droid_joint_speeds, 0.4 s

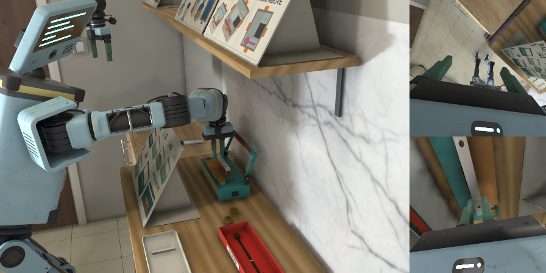R joints 119 34 -112 64 -77 77 -35, 624 -303 103, 0 1 -100, -89 46 1, 17. L joints 148 35 -85 87 -61 115 -120, 451 192 455, 0 0 -100, 0 -100 0, 110. Torso joints 439. Base. Camera -401 -1426 799, 60 70 -38, 74 -67 -5

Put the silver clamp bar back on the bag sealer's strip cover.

[-0.04, -0.01, 0.00, -0.02, -0.01, -0.04, 0.00, 1.00, 0.00, 0.00, 0.00, 0.00, 0.00, 0.00, 0.00, 0.00, 0.000, 0.000, 0.000, 0.000]
